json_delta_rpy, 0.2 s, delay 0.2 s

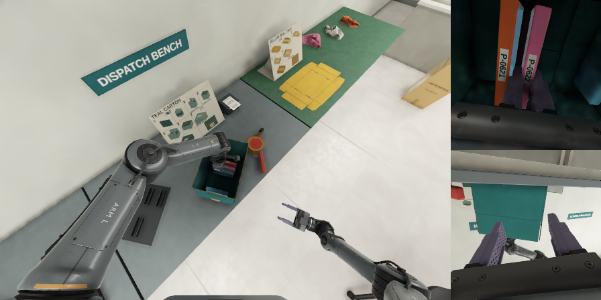R 279 -304 41, 41 91 -7, -89 38 -25, 64. L 516 29 98, 0 0 -100, -96 27 0, 15. Base. Head 0 64. Camera 222 0 915, 44 0 -90, 0 -100 0

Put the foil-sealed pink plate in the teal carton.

{"left": {"position": {"x": -0.5, "y": 0.1, "z": -2.1}, "rotation": {"roll": 0.0, "pitch": -0.1, "yaw": -0.2}, "grip": 0.22}}
